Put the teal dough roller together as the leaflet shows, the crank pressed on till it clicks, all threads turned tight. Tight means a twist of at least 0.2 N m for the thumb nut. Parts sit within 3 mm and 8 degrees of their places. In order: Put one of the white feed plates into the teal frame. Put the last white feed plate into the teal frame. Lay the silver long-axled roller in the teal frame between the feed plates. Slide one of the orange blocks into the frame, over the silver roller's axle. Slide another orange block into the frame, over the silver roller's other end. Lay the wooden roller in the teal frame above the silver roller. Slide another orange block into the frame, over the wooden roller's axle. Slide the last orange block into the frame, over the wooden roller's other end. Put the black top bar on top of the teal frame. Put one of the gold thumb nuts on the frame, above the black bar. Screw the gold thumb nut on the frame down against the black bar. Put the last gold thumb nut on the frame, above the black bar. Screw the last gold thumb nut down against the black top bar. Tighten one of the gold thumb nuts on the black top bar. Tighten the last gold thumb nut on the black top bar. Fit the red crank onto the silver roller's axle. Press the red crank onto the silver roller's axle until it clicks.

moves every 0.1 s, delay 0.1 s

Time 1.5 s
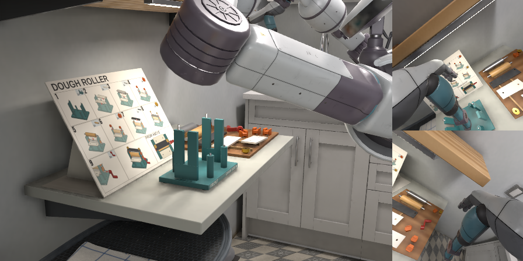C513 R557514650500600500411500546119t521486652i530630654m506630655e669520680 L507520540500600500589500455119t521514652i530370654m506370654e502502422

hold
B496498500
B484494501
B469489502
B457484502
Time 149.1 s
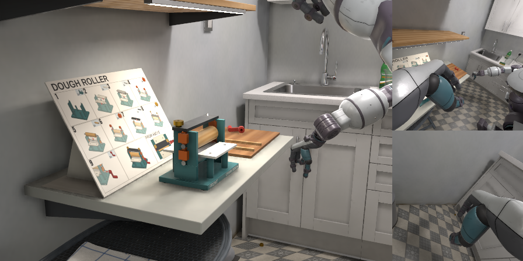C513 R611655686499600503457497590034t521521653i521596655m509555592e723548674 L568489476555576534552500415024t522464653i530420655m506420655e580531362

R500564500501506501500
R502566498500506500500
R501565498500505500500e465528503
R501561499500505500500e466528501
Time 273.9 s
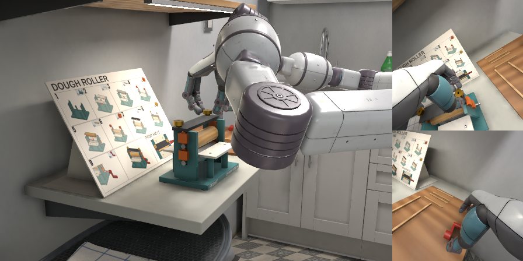C513 R535578640492593464401498516064t521501653i521615655m509554593e676553678 L507551540501600501594499465028t522466653i533418654m509418654e529537421

L501499500500495500500
hold
hold
L500501501499501500500t500498500i500501500m500501500
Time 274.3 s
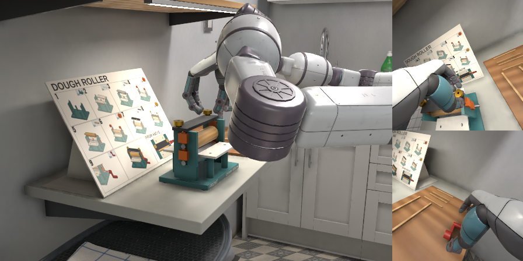C513 R535578640492593464401498516064t521501653i521615655m509554593e676553678 L507551540501600500597499478028t522466653i533418654m509418654e528535424

L500501501499502500500t500495500i500504500m500505500
L500500500500502500500
L500500499500502500500t500495500i500504500m500505500
L500500500500503500500t500496500i500504500m500505500
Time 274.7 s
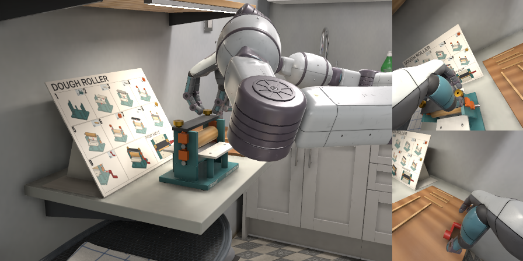C513 R535578641492593464401498516064t521501653i521615655m509554593e676553678 L507551540501600500597499476021t522463653i533421654m509422654e528535424

L500500500500505500500t500501500i500502500m500505500
L500500500500510500500t500494498i500502499m500502499
L500500500501514500500t501483494i499507497m500506496
L500500500501516500500t502474491i498511496m499510495
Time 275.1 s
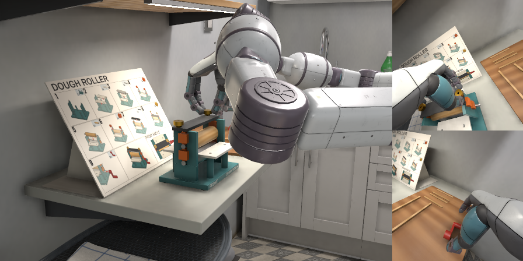C513 R535578641492593464401498516064t521501653i521615655m509554593e676553678 L507551540501600499594499467017t522462653i534423655m509425655e529536422

L500500500501516500500t502474491m499511495
L500499501501516500500t501472490i498513496m499512495
L500499501500516500500t500469487i498515495m500512494
L500499501500517500500t499468486i498517494m500512494e504502490
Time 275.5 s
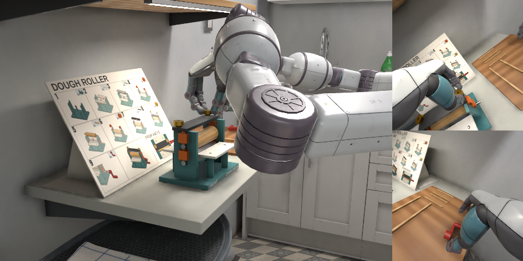C513 R535578640492593464401498516064t521501653i521615655m509554593e676553678 L507551540500600500584500446014t526459653i533423654m508427653e531538417

L500499501501516499500t497468486
L500499502501512500500
L500500502501509500500
L501499502500507500500t495469487
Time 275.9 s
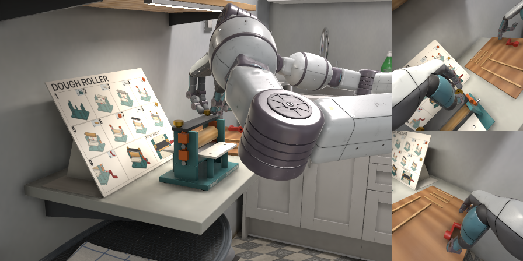C513 R535578640492593464401498516064t521501653i521615655m509554593e676553678 L507551539501600500571499429013t527458652i534422654m507428653e532539414

L500500501500499500500
hold
Lt494469487
hold
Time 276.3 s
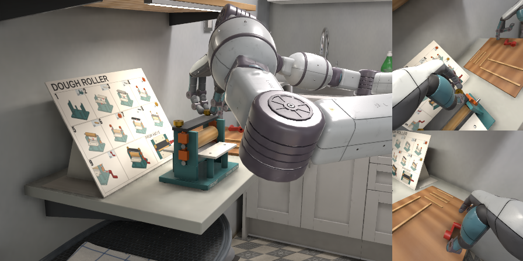C513 R535578640492593464401498516064t521501653i521615655m509554593e676553678 L507551539501600500570500429013t527458652i534422654m507428653e533540413

Lt493469487
Lt496477491i498514495m500508496
L501499503t498492498i499505499m500503499
L501499503500502501500t500501500i500499500m500499500
L501499503500501501500
Li500499500
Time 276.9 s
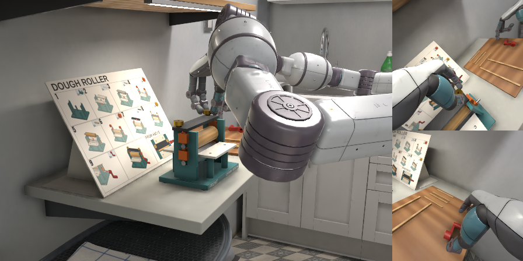C513 R535578640492593464401498516064t521501653i521615655m509554593e676553678 L507551539500600500569500428016t527460653i534421654m507426654e532540414

L501499502500498500500t500500499i500499500m500499500
Lt500501499i500497500m500498499
Lt498504500i500496500m501494500
Lt496505500m501493500
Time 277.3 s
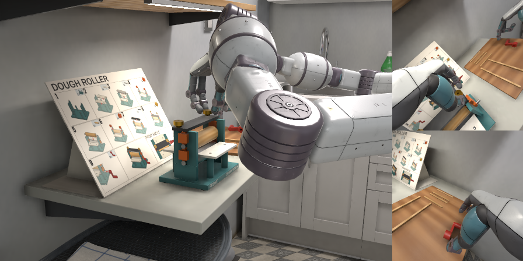C513 R535578641492593464401498516064t521501653i521615655m509554593e676553678 L507551540500600500571500429020t527462652i534419654m507424653e532540414

Lt495504501i500499500m502494501
Lm501498501
R501502500500502500500t500501500i500499500
R503510497500511500500t500505500i500495500
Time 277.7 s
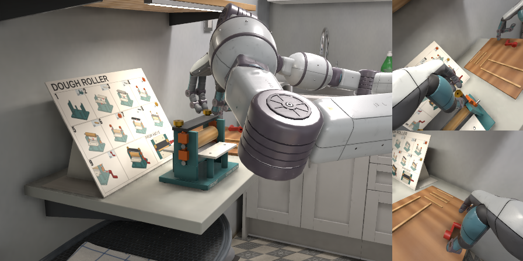C513 R535578641492593464401498517064t521501653i521615655m509554593e676553678 L507551540500600500571500429029t522467653i534417654m509417654e532540414

R506518494500518500500t500508500i500492500
R504519493500514500500t500511500i500490500
R500515494t500511500i500490500
R498512496t500510500i500489500
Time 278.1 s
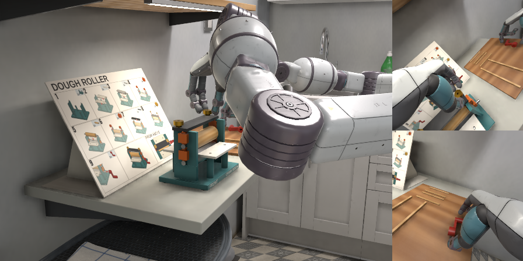C513 R537585638485593466406498535050t521510653i521606655m509554593e679554678 L508551540500600500571500429029t522467653i534417654m509418654e532540414

R498509497t500510500i500489500
R499507498t500510500i501489500
Rt500511500i500495500
Rt500501500 L499501501
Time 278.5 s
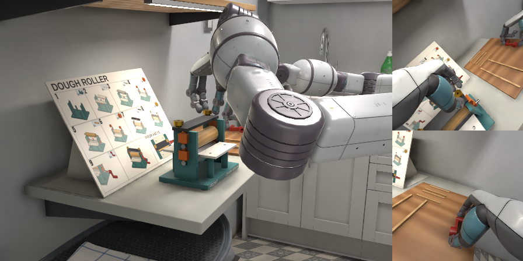C513 R537586638486593466406499535039t521515653i521595655m509554593e679555678 L508550540500600500571500429029t522467653i534417654m509418654e532540414

Rt501507500i501492499m500500497
Rt501514499i502486498m500499496
Rt502516499i502486498
Rt502518498i502485497m500500496
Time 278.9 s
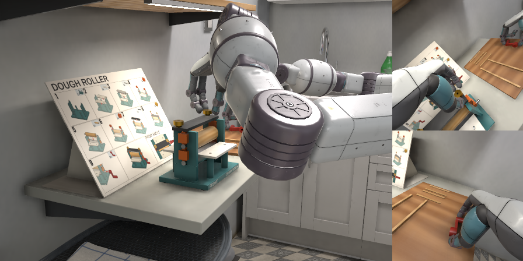C513 R536586638486593466406499535039t521514653i522592655m509554590e678555678 L508550540500600500571500429029t522467653i534417654m509418654e532540414

Rm500500496
Rm500500496
Rm500500496
hold
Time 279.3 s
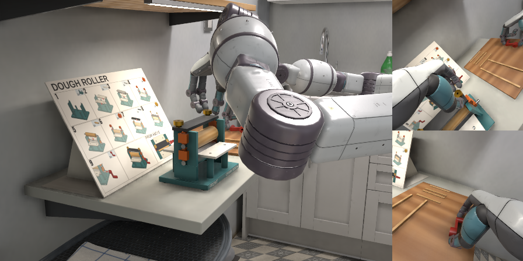C513 R536586638486593466406499535038t521514653i522592654m509553585e678555678 L508550540500600500571500429029t522467653i534417654m509418654e532540414

Rm500500496
R498504498 L499499500
R498494498m500501497 L499489498500499499500
R498480496 L500478492501498497500
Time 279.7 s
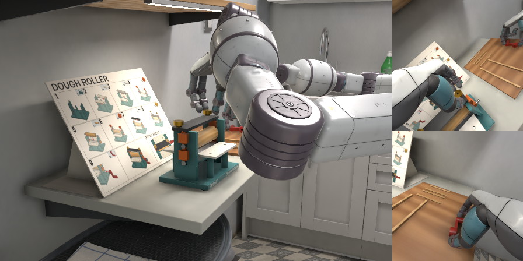C513 R536586637486593466406499535038t521514653i522592654m509554581e678555678 L508550540500600500571500429029t522467653i534417654m509418654e532539414

R496467484500502500500t501519498m500502498e487488500 L503473476504496493500
R494462468500504498500e475485499 L506477457507494488500
R489468452500505497500e462488496 L508489441510492485500
R485479442499505496500e452492492 L510504435511491483500
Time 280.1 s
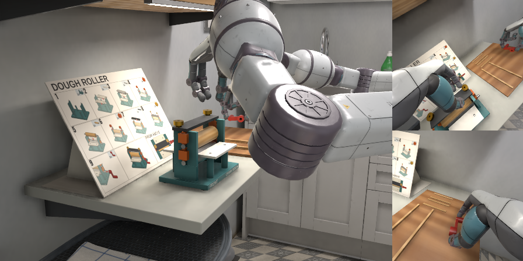C513 R534573628486593466408500539039t522515653i522593654m509556579e673551678 L510540528512599508575496434029t522467653i534417654m509418654e536537407

R482493439499506495500e448496489 L509516436511491483500
R482501440499506495500e445498485 L508522440512491484500
R482508440499505495500e445500482 L504528441512490484500
R482510439499505496500e444501478 L498534442512489485500
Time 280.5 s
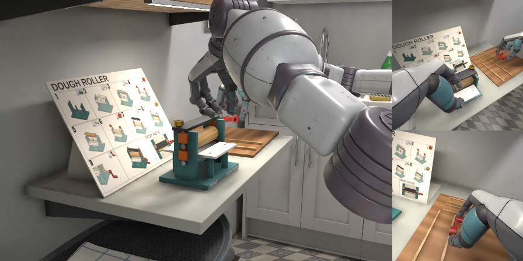C513 R527571602489593465412507547039t522515653i522593654m509556578e651549673 L515546502533590528582487444029t522467653i534417654m509418654e558540378

R482512437499506496500e444502475 L484540449513488485500
R482512438499506496500e444502471 L471544459514488485500
R482511441498505496500e448501469 L460546473514488486500
R482508445498505496500e452500468 L454546487514488487500
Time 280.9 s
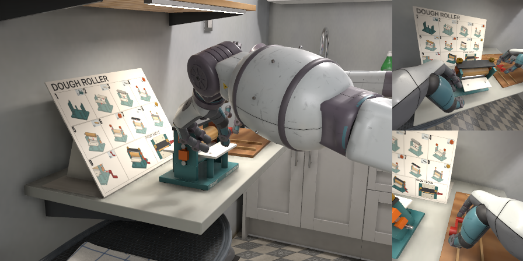C513 R519575575492593464417513554039t522515653i522593654m509556578e627550662 L507563482545573551587478455029t522467653i534417654m509418654e582537360

R485505457499504497500e462499472 L455543502513487488500
R488502470 L461538514512488490500
R492500481500501500500 L479524522509491493500
R495500489 L497512525505494496500
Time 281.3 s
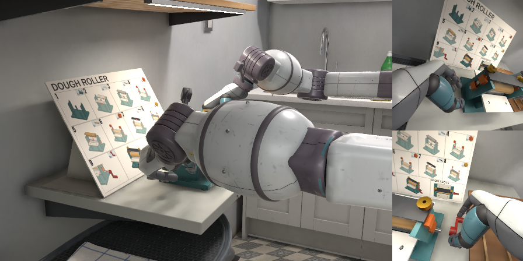C513 R513577557493593463420517557039t522515653i522593654m509556578e610550650 L489579485546553571589470465029t522467653i534417654m509418654e578541363

R498499494 L506503521502497499500
L507500515
R501500500499500500500 L503500508
L501500503
